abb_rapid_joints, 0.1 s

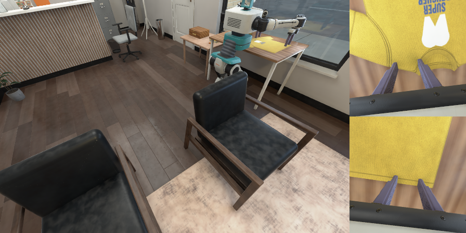R joints 91 37 -97 66 -87 84 -63, 581 -283 30, 0 0 -100, 100 3 0, 56. L joints 97 15 -110 65 -76 77 -42, 569 104 30, 0 0 -100, -100 -3 0, 55. Torso joints 214. Base. Camera -1420 -1146 752, 32 62 -72, 85 -52 -7
T_ROB_R: MoveAbsJ [90.7,36.9,-97.3,66.1,-86.6,83.8,-62.8], vmax, fine, tool0;
T_ROB_R: g_MoveTo 55.8;
T_ROB_L: MoveAbsJ [97.4,15.1,-109.9,64.7,-75.7,76.9,-41.5], vmax, fine, tool0;
T_ROB_L: g_MoveTo 55.2;
Set_torso [213.8];
Set_base [0.0,0.0,0.0];

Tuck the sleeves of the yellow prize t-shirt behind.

T_ROB_R: MoveAbsJ [90.3,36.8,-97.4,66.0,-86.8,83.3,-62.8], vmax, fine, tool0;
T_ROB_L: MoveAbsJ [96.9,15.0,-110.0,64.6,-76.0,76.5,-41.5], vmax, fine, tool0;
Set_base [-0.2,0.0,0.0];
